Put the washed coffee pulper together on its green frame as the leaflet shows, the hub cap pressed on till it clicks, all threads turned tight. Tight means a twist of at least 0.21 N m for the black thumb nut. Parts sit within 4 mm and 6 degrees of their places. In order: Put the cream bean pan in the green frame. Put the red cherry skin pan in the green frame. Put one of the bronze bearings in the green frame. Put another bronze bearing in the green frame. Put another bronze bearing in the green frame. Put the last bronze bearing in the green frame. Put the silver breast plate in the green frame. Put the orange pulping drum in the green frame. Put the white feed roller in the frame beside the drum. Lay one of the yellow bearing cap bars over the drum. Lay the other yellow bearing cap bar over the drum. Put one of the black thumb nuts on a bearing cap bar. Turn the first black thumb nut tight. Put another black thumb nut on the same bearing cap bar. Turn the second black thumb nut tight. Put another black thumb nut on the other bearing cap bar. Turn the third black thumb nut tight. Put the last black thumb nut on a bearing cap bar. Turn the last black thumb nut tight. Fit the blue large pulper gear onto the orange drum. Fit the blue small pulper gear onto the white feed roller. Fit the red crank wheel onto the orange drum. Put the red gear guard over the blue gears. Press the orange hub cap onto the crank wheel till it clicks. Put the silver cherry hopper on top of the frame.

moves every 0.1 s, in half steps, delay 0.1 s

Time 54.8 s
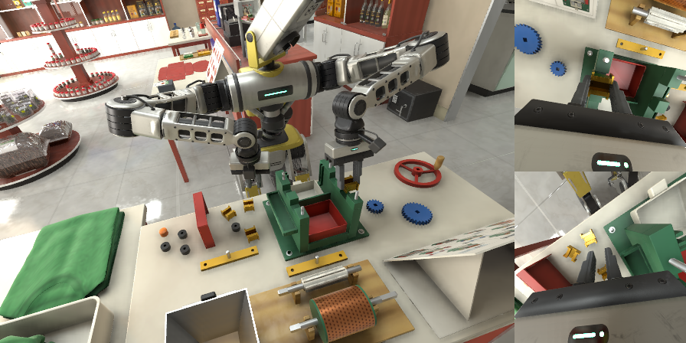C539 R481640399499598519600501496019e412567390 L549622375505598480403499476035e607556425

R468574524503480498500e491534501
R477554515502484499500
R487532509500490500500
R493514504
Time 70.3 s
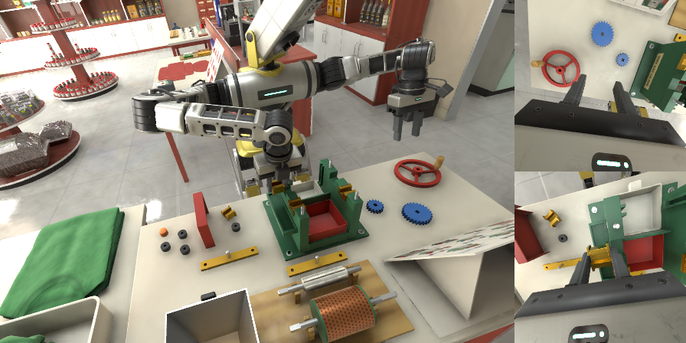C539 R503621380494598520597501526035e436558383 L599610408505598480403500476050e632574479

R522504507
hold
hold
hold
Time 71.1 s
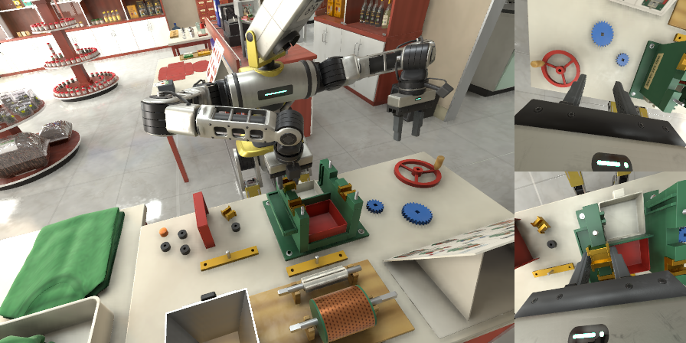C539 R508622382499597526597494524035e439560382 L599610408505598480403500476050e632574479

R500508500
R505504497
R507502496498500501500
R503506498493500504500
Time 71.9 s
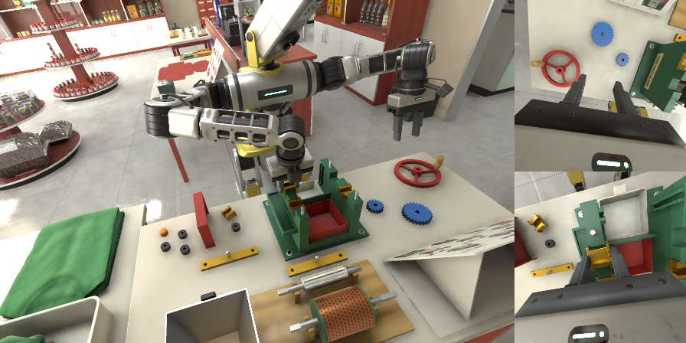C539 R509626382496597522597498525035e441562381 L599610408505598480403500476050e632574479

R498510501
R498510501
R500510500
R500510500
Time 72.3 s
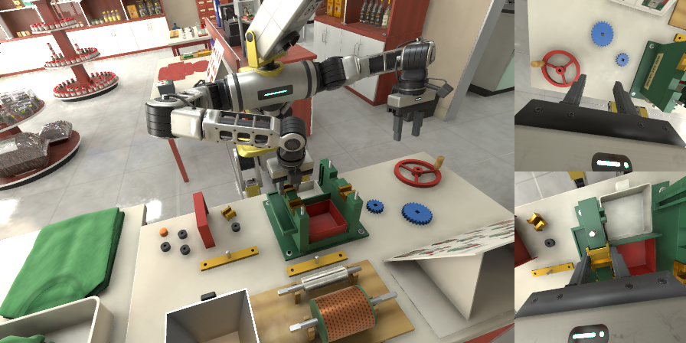C539 R509628382495598520597500525035e441562381 L599610408505598480403500476050e632574479

R500510500
hold
R500502500
hold
hold
R500500500
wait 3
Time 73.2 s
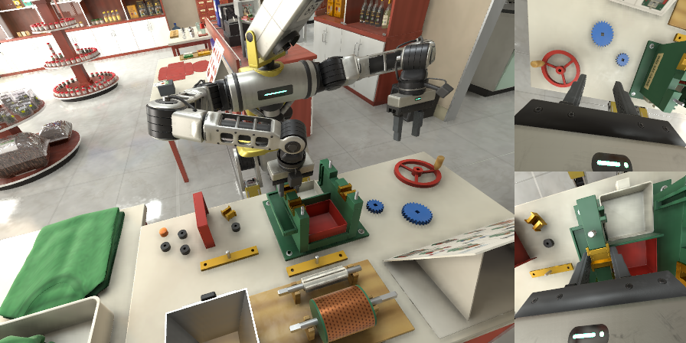C539 R509630382495598520597500525035e442563381 L599610408505598480403500476050e632574479

R500500500500500500521
hold
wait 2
R500498500
R501484497
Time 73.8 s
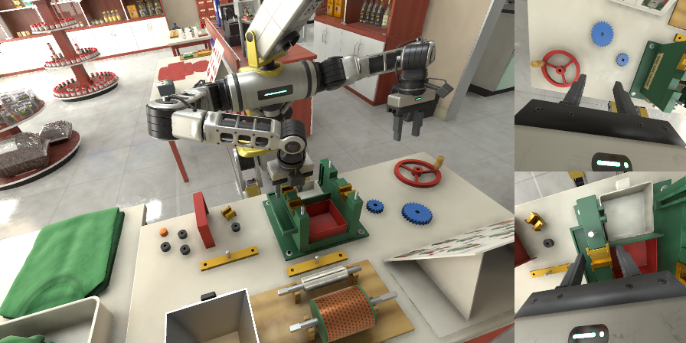C539 R509630382495598520597500525056e442563381 L599610408505598480403500476050e632574479

R498466494
R488452496500498500500
R475446502500494500500
R459442510500488500500
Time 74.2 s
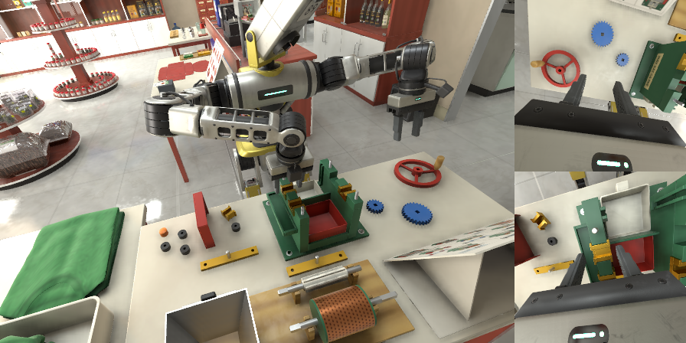C539 R507622381495598520597500526056e438559382 L599610408505598480403500476050e632574479

R448442515500486500500
R442462517500486500500e449478521
R440490518501486502500e447494518
R438522519501484502500e447514513
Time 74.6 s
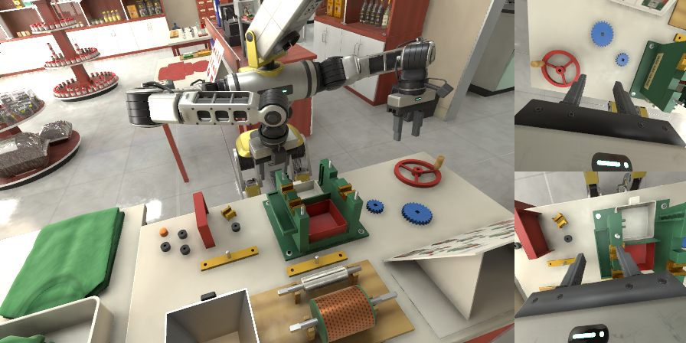C539 R497612384493598519594500534056e430555386 L599610408505598480403500476050e632574479

R438550519500484500500e446528512
R440570518500486500500e446536512
R444578517500486500500e454540511
R446582516501486502500e457540511
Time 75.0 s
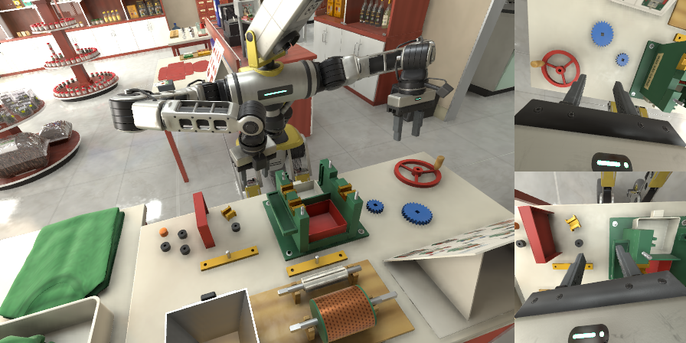C539 R482624388491598518589500546056e415563389 L599610408505598480403500476050e632574479

R443580516501486502500e455542515
R440578518500486500500e452540522
R438576519500484500500e454536525
R443570518500484500500e455532527
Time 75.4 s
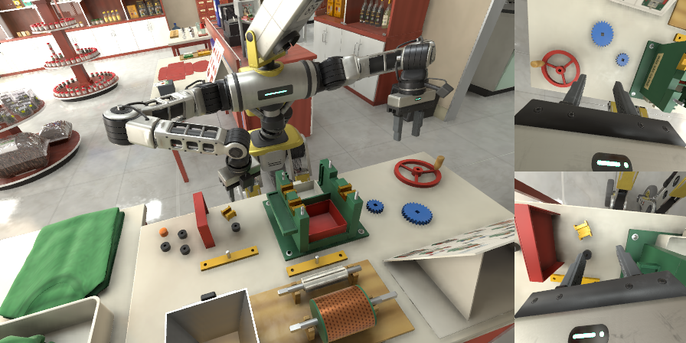C539 R471639391489598518584500554056e408569392 L599610408505598480403500476050e632574479

R446562516500486500500
R455548512500490500500
R468534509500492500500
R483516506
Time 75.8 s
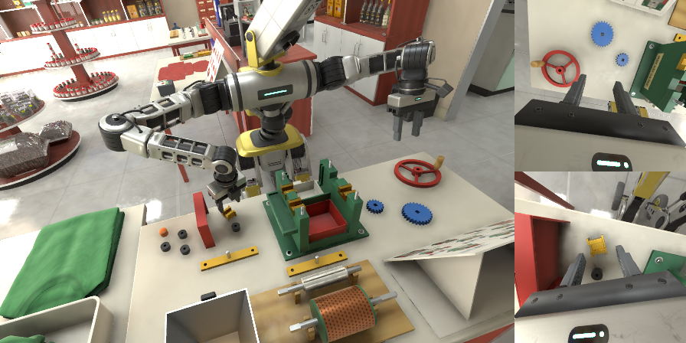C539 R459653395487598517578499563056e399576398 L599610408505598480403500476050e632574479

hold
R500500500
hold
R502502499
R502512499
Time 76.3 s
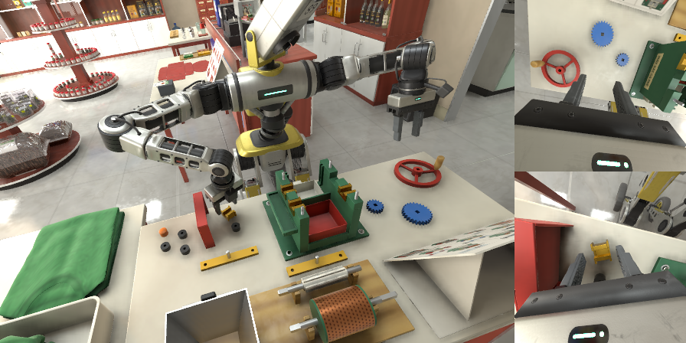C539 R457655396487598516576500564056e397577399 L599610408505598480403500476050e632574479

R502524499
R500528500498500501500
R500528500
R501524497
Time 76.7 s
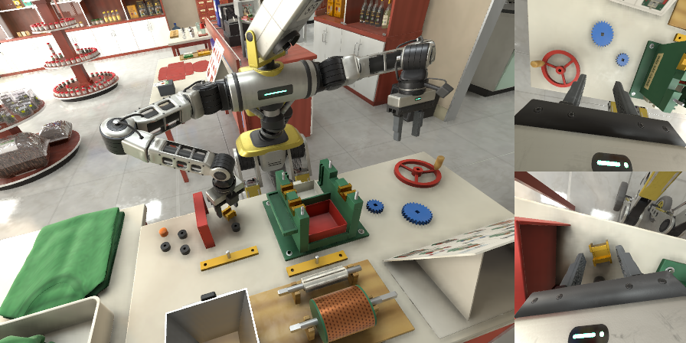C539 R457660396486598516576500564056e399580398 L599610408505598480403500476050e632574479

R500520500
R500512500
hold
hold
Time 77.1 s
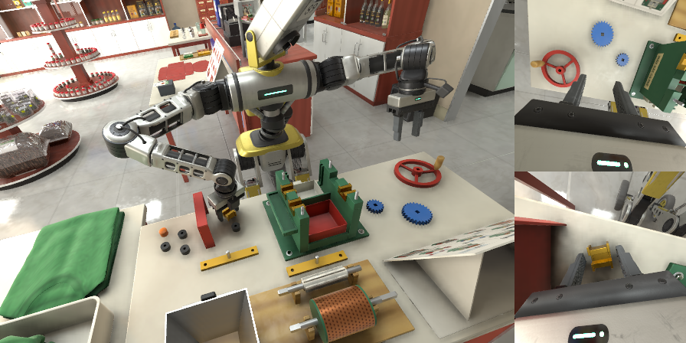C539 R457664395486598516576500564056e400581397 L599610408505598480403500476050e632574479

hold
R500500500500500500460
R500500500500500500460
R500500500500500500461
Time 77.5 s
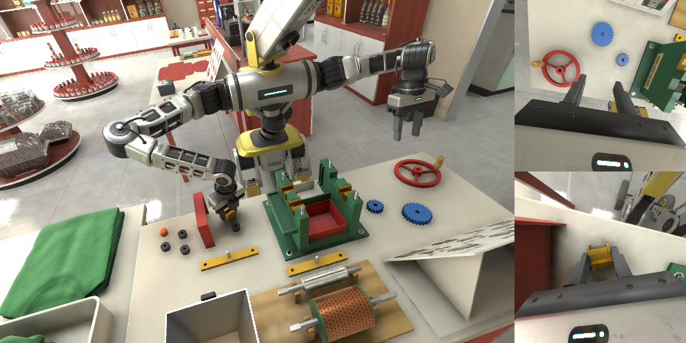C539 R457664395486598516576500564035e400581397 L599610408505598480403500476050e632574479

hold
R500488500
R500470500
R512452500500502500500
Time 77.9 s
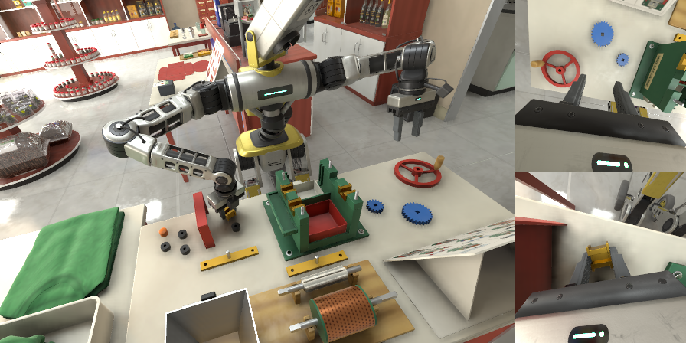C539 R457661396486598516577500564035e399580398 L599610408505598480403500476050e632574479

R529438498500504500500e514468488
R546430497500506500500e531464478
R556426497500508500500e542462473
R560422497500510500500
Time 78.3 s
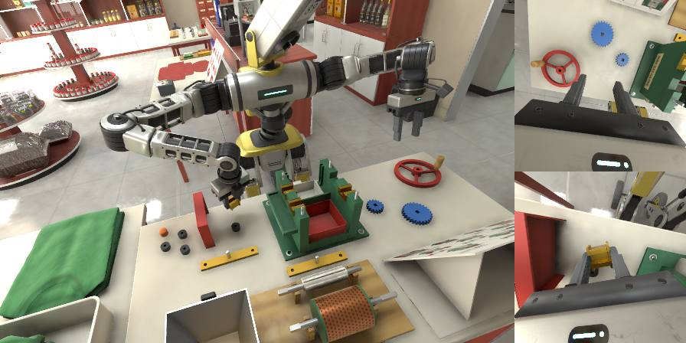C539 R465648395487598516579500562035e402575395 L599610408505598480403500476050e632574479

R563420495500510500500
R564420496502508499500
R563420497502508499500
R563422497500510500500
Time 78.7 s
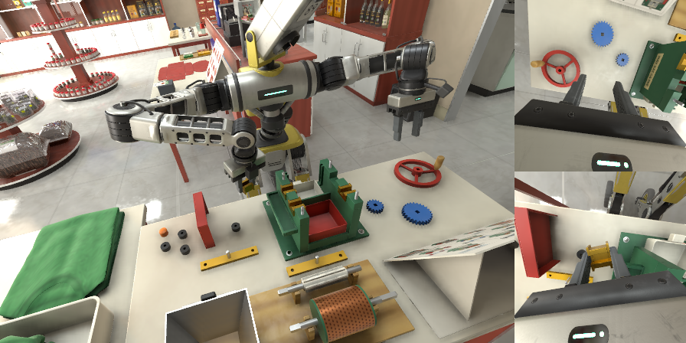C539 R480628394488598517583500555035e415564389 L599610408505598480403500476050e632574479

R564422496500510500500e556454487
R571428495500510500500e564454489
R578436495500512500500e572460489
R586452496500512500500e579470489
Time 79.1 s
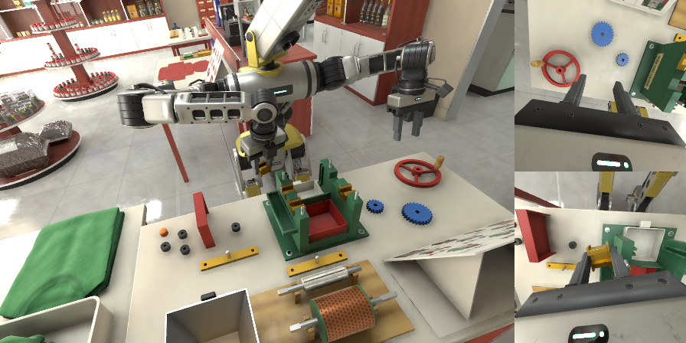C539 R496613393489598518588501548035e430554386 L599610408505598480403500476050e632574479

R592470495500514500500e586480489
R597492494500514500500e590492491
R599512495501514497500e591504493
R597528494501514497500e588514495
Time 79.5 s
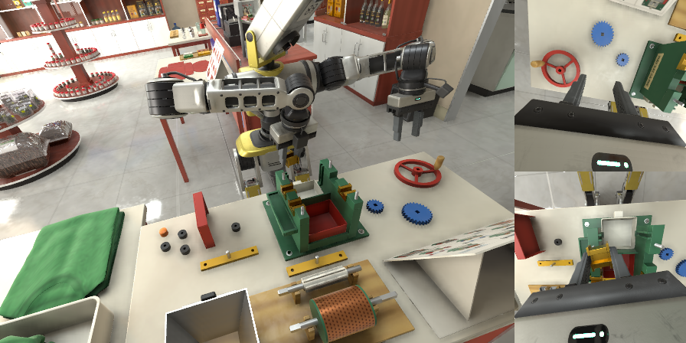C539 R517610392491598520592500539035e450552384 L599610408505598480403500476050e632574479

R594536494499514498500
R591540493499514498500
R587540494499514498500
R573536495499512498500
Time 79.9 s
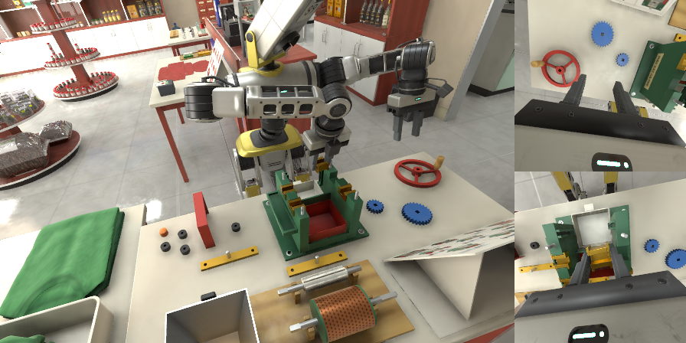C539 R535617392493598521595500530035e464556384 L599610408505598480403500476050e632574479

R554526496499508498500
R531516496
R511508498500502500500
R502502499
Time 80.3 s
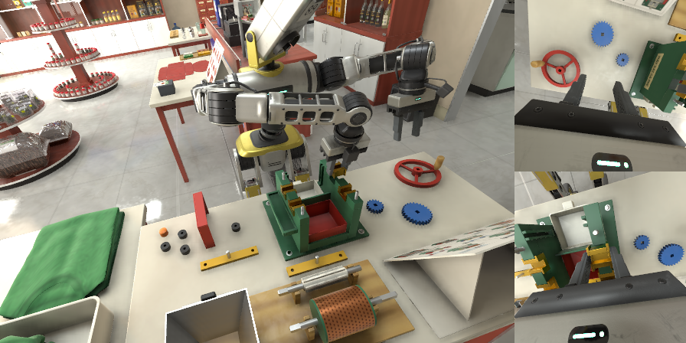C539 R545622391495598521597500525035e476561386 L599610408505598480403500476050e632574479

hold
hold
R499500498503500498500
R497504499511500491500
R497506499516500487500
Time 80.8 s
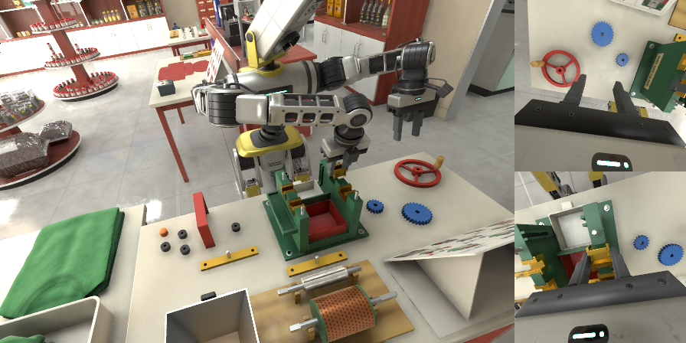C539 R545622391498597524597496524035e475563385 L599610408505598480403500476050e632574479

R498506501512500492500
R501506502
R503504498
R505502497498500501500
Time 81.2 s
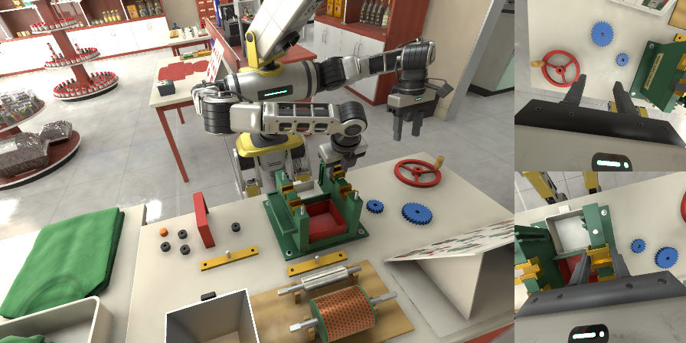C539 R545624391501596529597492524035e473565384 L599610408505598480403500476050e632574479

R503504498493500504500
R503508498488500508500
R501510497488500508500
R501512497489500505500
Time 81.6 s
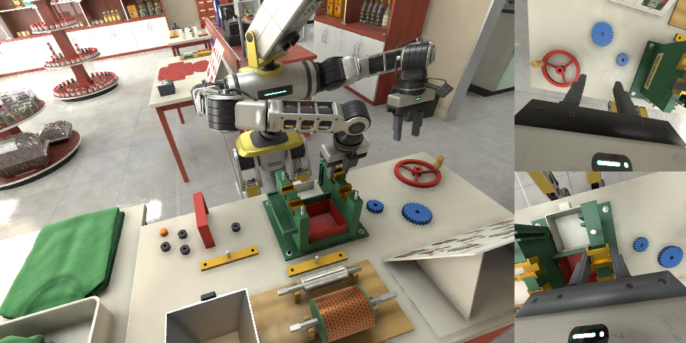C539 R545625391496597523597498525035e476564385 L599610408505598480403500476050e632574479

R499512498492500503500
R499510498e504494502
R500510500
R500510500
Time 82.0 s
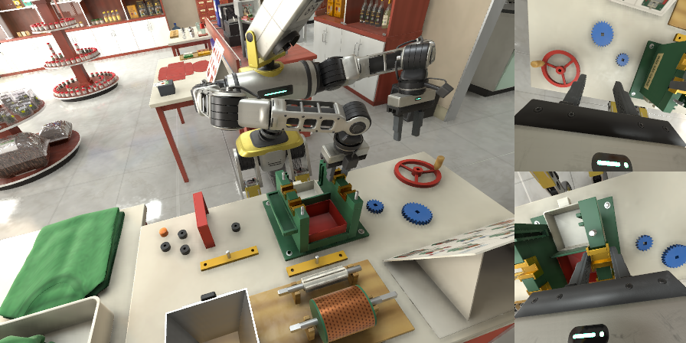C539 R545628391495598520597500525035e477563386 L599610408505598480403500476050e632574479

R500512500
R500510500
R500506500
hold
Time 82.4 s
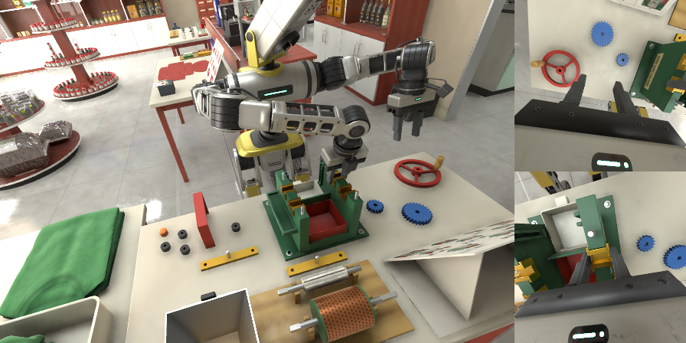C539 R545630391495598520597500525035e477564386 L599610408505598480403500476050e632574479

hold
R500504500500500500517
hold
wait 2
R499494498
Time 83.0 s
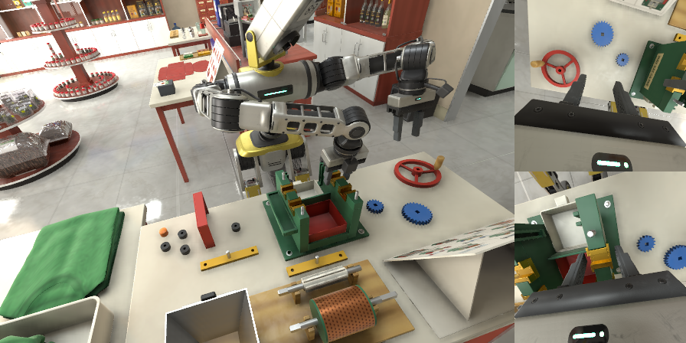C539 R545630391495598520597500525052e477564386 L599610408505598480403500476050e632574479

R501476494
R498462489
R488462482497500499500
R473466470494500499500
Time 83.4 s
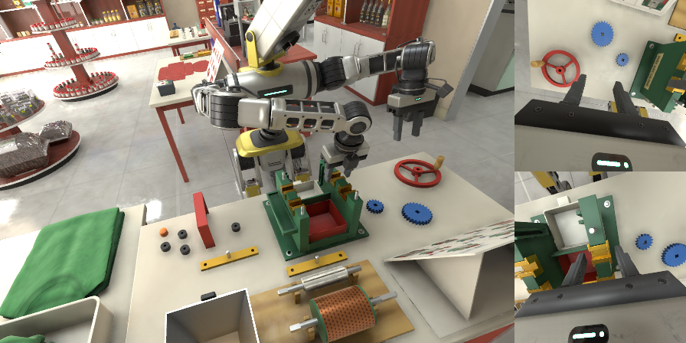C539 R545626390495598520597500525052e477563386 L599610408505598480403500476050e632574479

R454468456492500498500
R437470443489500498500
R428472437488500496500
R425474437486500497500e426476496
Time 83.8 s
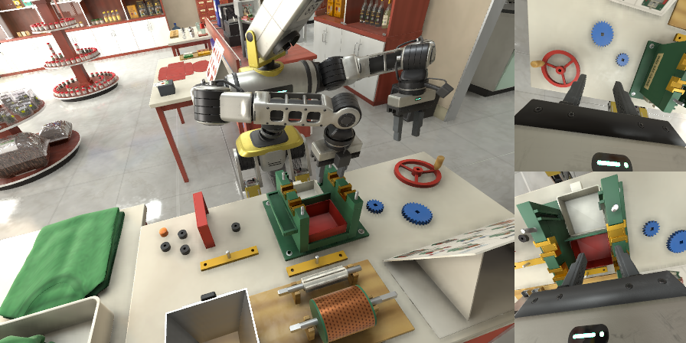C539 R536619380496599514597500525052e467558384 L599610408505598480403500476050e632574479

R424478435486500497500e428478499
R425484432486500497500e429488501
R425490432486500497500e432496502
R423492433487500499500e434498505
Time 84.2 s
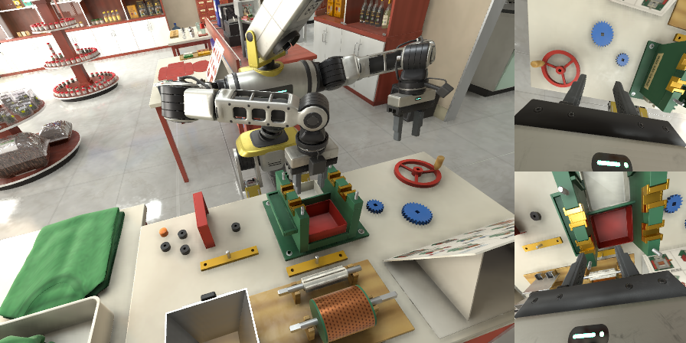C539 R519614366500600503597500525052e450554383 L599610408505598480403500476050e632574479

R423496433487500499500e437502505
R422502432486500497500e438506507
R422506432486500497500
R423508433486500497500
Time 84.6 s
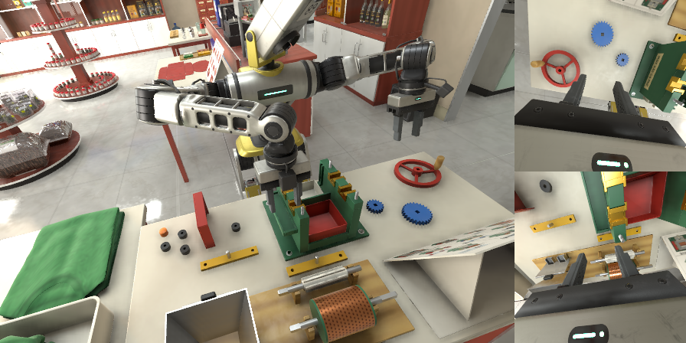C539 R500613349502600492597500525052e432555385 L599610408505598480403500476050e632574479

R426512434486500497500
R425518432486500497500
R423522433486500497500
R426524434486500497500
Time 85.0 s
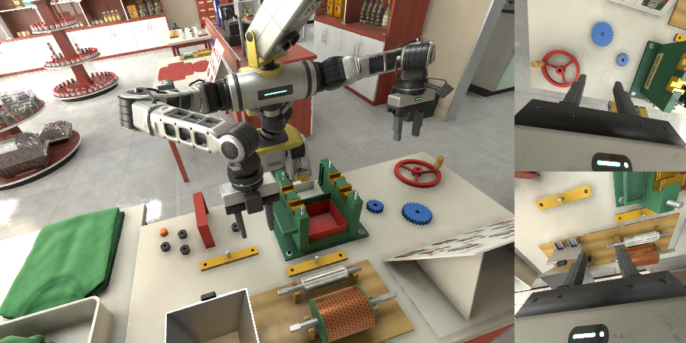C539 R483616334505598482597500525052e421560387 L599610408505598480403500476050e632574479

R427528435486502497500
R428532437486502497500e471518510
R432534439486500497500
R439530447489500498500
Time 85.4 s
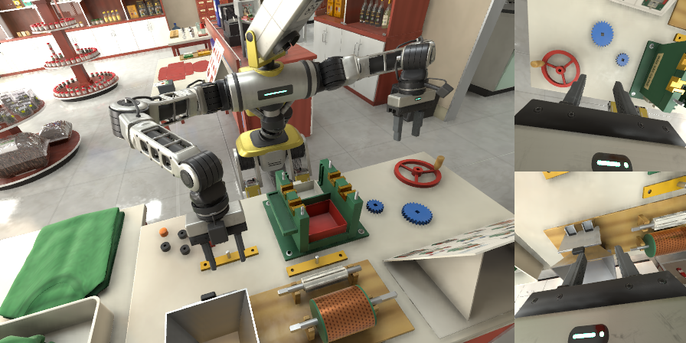C539 R469622321507596473597500524052e416564388 L599610408505598480403500476050e632574479

R453524461492500498500
R471514474494500499500
R487506487
hold
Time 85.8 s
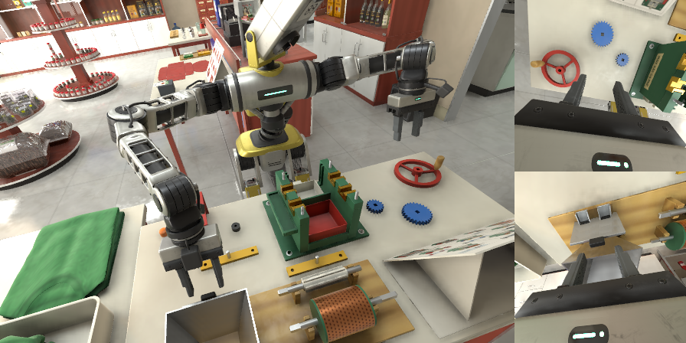C539 R458628312508594467597500525052e413568389 L599610408505598480403500476050e632574479

hold
hold
hold
R500514500
R500526500
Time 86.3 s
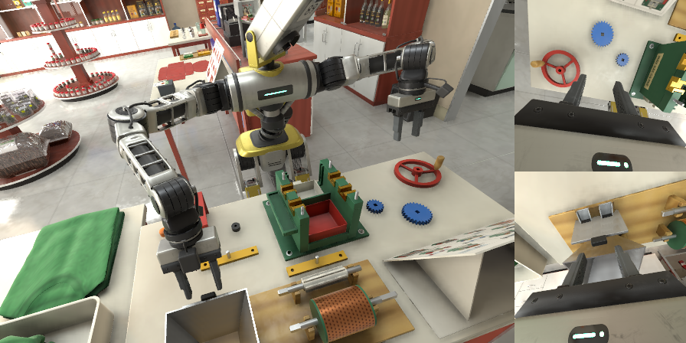C539 R458628312508594467597500525052e413569389 L599610408505598480403500476050e632574479

R498534501
R499532503
R501528502
R500522500
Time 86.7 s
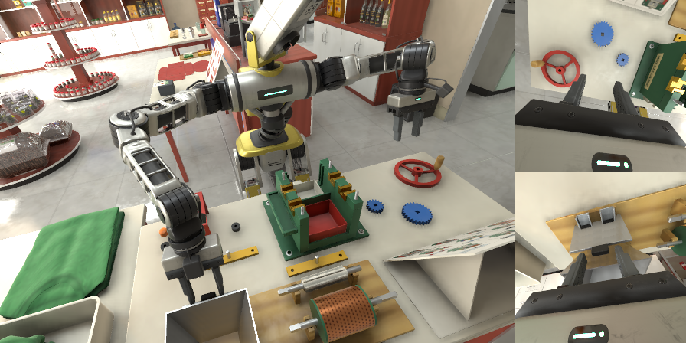C539 R458635312508594467597500524052e413571388 L599610408505598480403500476050e632574479

hold
R500502500
R500500500
hold
R500500500497500499460
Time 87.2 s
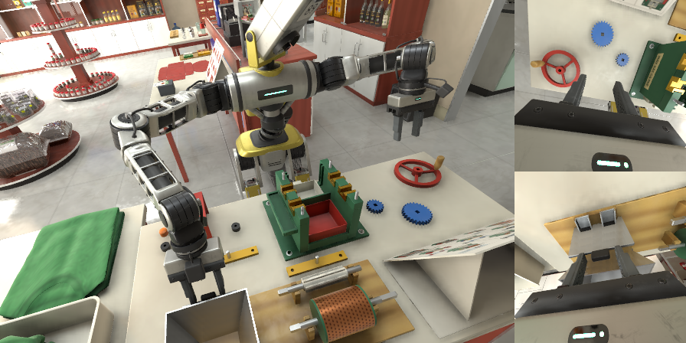C539 R458637312508594467597500525052e413572388 L599610408505598480403500476050e632574479

R500500500497500499460
R500500500500500500460
R500500500502500499490
R500496500500500500490
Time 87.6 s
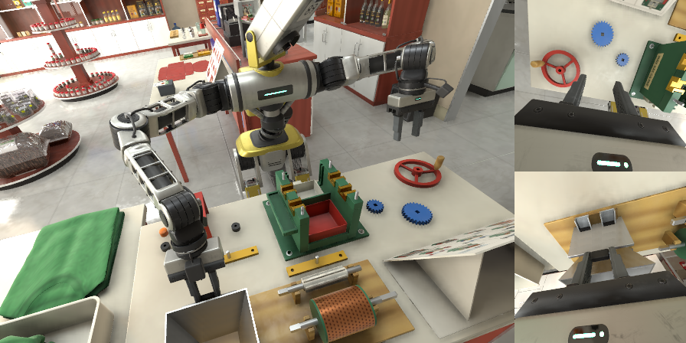C539 R458637312508594466597500525032e413572388 L599610408505598480403500476050e632574479

R500480500500500500490
R501458502
R507444510
R514440522
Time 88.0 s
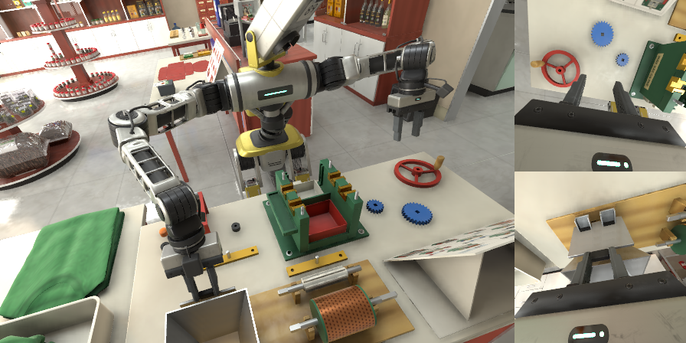C539 R458631312508594467597500525032e412570389 L599610408505598480403500476050e632574479

R529440541
R540444558501500497500
R545448569e488466518
R547448572e494464516
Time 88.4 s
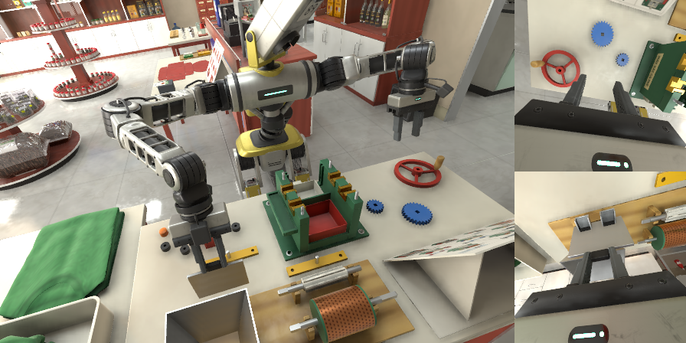C539 R466617324509594467597499525032e409563393 L599610408505598480403500476050e632574479

R547446572502500499500e497468514
R549446571501500497500e500470512
R550446573501500497500
R550448573
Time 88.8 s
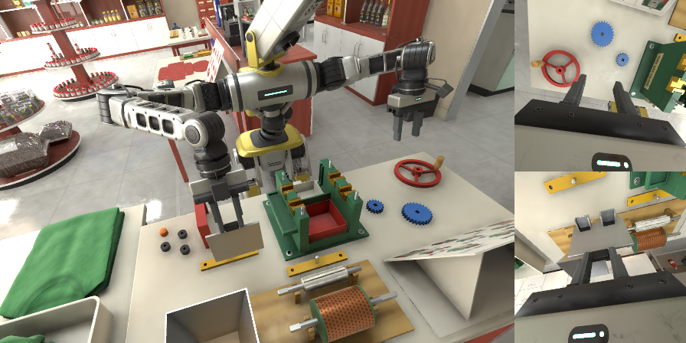C539 R477606340510594467597498524032e409556396 L599610408505598480403500476050e632574479

R551450574501500497500
R552454576
R550458577501500497500
R553462578
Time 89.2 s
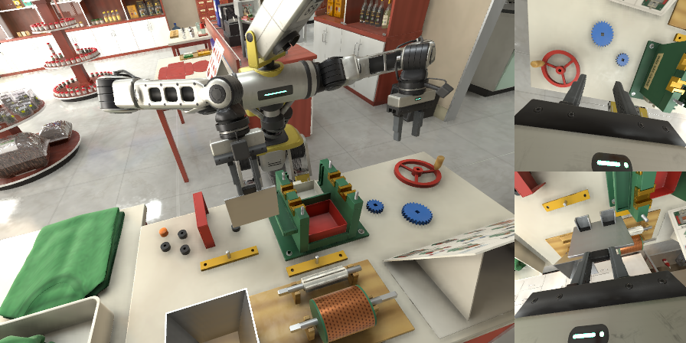C539 R488596357512594467597496524032e413549397 L599610408505598480403500476050e632574479

R554466579502500499500e531460504
R555470581e535458506
R556476583501498497500e539460505
R555480584e542462506
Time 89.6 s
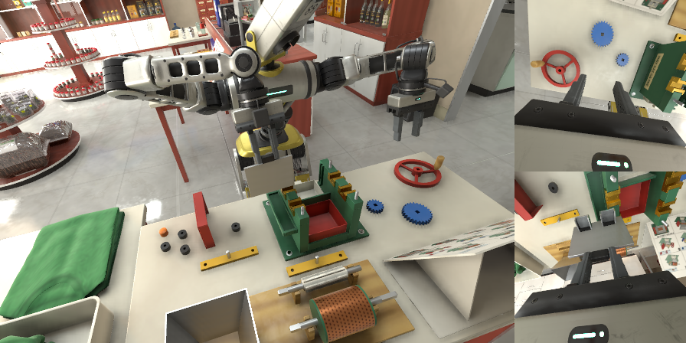C539 R500589375513594467597495524032e421540398 L599610408505598480403500476050e632574479

R554482582501500497500e548462507
R556486583501500497500e554462510
R559494579501500497500e560464508
R558506570501500497500e564470506
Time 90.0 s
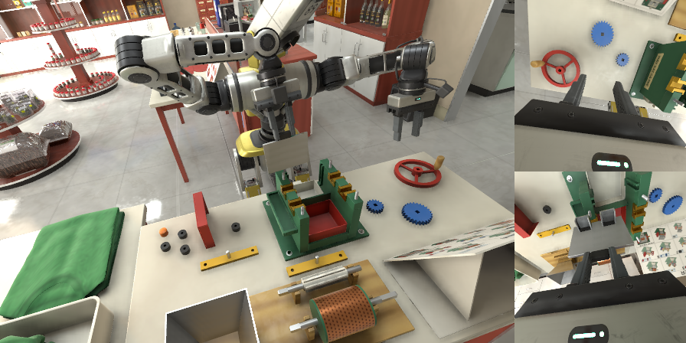C539 R511587391514594468597494524032e429534399 L599610408505598480403500476050e632574479

R547522550e556484502
R536536529e546496497
R525540510502500499500e531504492
R515534497e520506490
